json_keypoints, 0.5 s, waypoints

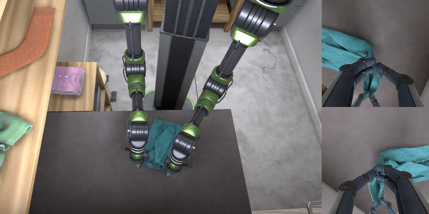R 530 -91 106, 0 16 -99, -99 13 2, 0, tips 0 -7 144, 12 9 145, -12 7 146. L 541 35 107, -2 -16 -99, 100 -1 -2, 0, tips 0 9 144, 12 -7 145, -12 -9 146. Base. Camera 734 -39 1186, -42 -1 -91, -17 98 7
{"right": {"points": [529.3, -109.9, 224.6, 539.5, -91.9, 105.9, 519.6, -89.3, 106.3], "thumb": [0.0, -6.8, 143.9], "index": [11.5, 8.6, 145.4], "middle": [-11.5, 6.7, 145.6]}, "left": {"points": [543.1, 54.5, 225.5, 551.0, 35.1, 106.9, 531.0, 35.4, 107.2], "thumb": [0.0, 8.7, 143.6], "index": [11.5, -7.4, 145.1], "middle": [-11.5, -8.8, 145.6]}, "base": [0.0, 0.0, 0.000]}

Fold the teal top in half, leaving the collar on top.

{"right": {"points": [473.2, -100.6, 257.5, 484.5, -83.2, 138.9, 464.6, -80.8, 139.1], "thumb": [0.0, -6.0, 144.0], "index": [11.5, 7.4, 144.9], "middle": [-11.5, 5.6, 145.4]}, "left": {"points": [485.0, 63.2, 258.9, 494.6, 44.3, 140.4, 474.6, 44.6, 140.4], "thumb": [0.0, 8.1, 143.0], "index": [11.5, -7.3, 145.0], "middle": [-11.5, -8.1, 145.8]}, "base": [0.1, 0.1, 0.000]}
